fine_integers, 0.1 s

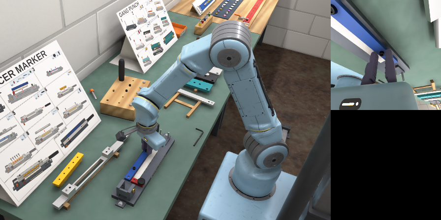R 431 117 898, 0 0 -100, 91 -42 0, 17. Base. Camera 85 862 1717, 28 -73 -62, -90 -42 9
43053,11667,89771,26411,16952,-43,1671,0,0,0

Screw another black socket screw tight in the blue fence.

43154,12012,89771,22015,22359,-31,1671,0,-15,0
